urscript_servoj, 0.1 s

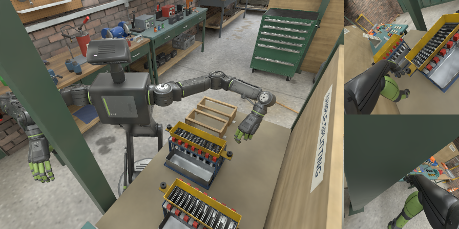R joints 107 73 -89 131 81 -71 41, 402 -228 340, 0 0 -100, 94 35 0, 96, tips 15 -22 117, 21 116 118, 4 117 119, -12 117 115, -28 114 95. L joints 91 120 -85 80 126 -92 -83, 174 620 281, 0 0 -100, -69 72 0, 42, tips 15 -18 124, 24 -76 126, 6 -76 125, -10 -40 66, -22 -39 59. Torso joints 456. Base. Camera 834 338 1024, -74 -7 -67, -6 100 -5
servoj([1.8630, 1.2777, -1.5493, 2.2927, 1.4198, -1.2387, 0.7214]) # right
rq_move(0) # right
set_thumb([0.015, -0.022, 0.117]) # right
set_index([0.021, 0.116, 0.118]) # right
set_middle([0.004, 0.117, 0.119]) # right
set_ring([-0.012, 0.117, 0.115]) # right
set_little([-0.028, 0.114, 0.095]) # right
servoj([1.5870, 2.0889, -1.4818, 1.4017, 2.1920, -1.6058, -1.4513]) # left
rq_move(143) # left
set_thumb([0.015, -0.018, 0.124]) # left
set_index([0.024, -0.076, 0.126]) # left
set_middle([0.006, -0.076, 0.125]) # left
set_ring([-0.010, -0.040, 0.066]) # left
set_little([-0.022, -0.039, 0.059]) # left
set_torso([0.456])
set_base([0.000, 0.000, 0.0000])

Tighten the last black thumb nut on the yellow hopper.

set_thumb([0.016, -0.023, 0.117]) # right
servoj([1.5430, 2.0358, -1.3655, 1.1503, 2.1625, -1.7851, -1.5684]) # left
set_thumb([0.015, -0.019, 0.124]) # left
set_index([0.024, -0.076, 0.125]) # left
set_middle([0.006, -0.076, 0.126]) # left
set_ring([-0.010, -0.040, 0.065]) # left
set_little([-0.021, -0.039, 0.059]) # left
set_base([0.000, 0.000, 0.0006])
